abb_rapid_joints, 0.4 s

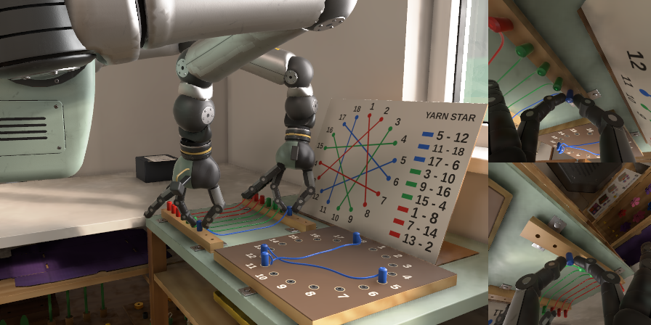R joints 101 -2 -105 118 -61 -9 65, 341 128 45, 10 25 -96, -80 59 7, 10, tips 0 -14 145, 23 102 129, 0 14 147, -23 103 129. L joints 104 26 -121 79 -66 32 -68, 568 161 44, -21 -18 -96, 84 -54 -8, 9, tips 0 14 145, 23 -103 129, 0 -13 147, -23 -103 129. Torso joints 665. Base. Camera 98 -721 313, 37 91 -17, 93 -37 0
T_ROB_R: MoveAbsJ [100.9,-1.6,-105.5,117.6,-61.0,-9.4,64.6], vmax, fine, tool0;
T_ROB_R: g_MoveTo 9.8;
T_ROB_R: Set_thumb [0.0,-13.8,145.2];
T_ROB_R: Set_index [23.0,102.4,128.9];
T_ROB_R: Set_middle [0.0,13.7,146.8];
T_ROB_R: Set_ring [-23.0,102.6,128.8];
T_ROB_L: MoveAbsJ [103.6,25.7,-121.2,79.2,-65.8,32.2,-68.3], vmax, fine, tool0;
T_ROB_L: g_MoveTo 9.3;
T_ROB_L: Set_thumb [0.0,14.0,145.4];
T_ROB_L: Set_index [23.0,-102.8,129.1];
T_ROB_L: Set_middle [0.0,-12.9,147.4];
T_ROB_L: Set_ring [-23.0,-103.0,128.9];
Set_torso [664.6];
Set_base [0.0,0.0,0.0];

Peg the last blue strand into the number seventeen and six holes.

T_ROB_R: g_MoveTo 0.0;
T_ROB_R: Set_thumb [0.0,-3.6,140.2];
T_ROB_R: Set_index [23.0,96.3,134.1];
T_ROB_R: Set_middle [0.0,-2.7,139.5];
T_ROB_R: Set_ring [-23.0,96.9,133.8];
T_ROB_L: g_MoveTo 0.0;
T_ROB_L: Set_thumb [0.0,2.9,140.5];
T_ROB_L: Set_index [23.0,-95.7,135.0];
T_ROB_L: Set_middle [0.0,5.2,139.4];
T_ROB_L: Set_ring [-23.0,-93.9,136.8];
Set_base [0.1,-0.1,0.0];
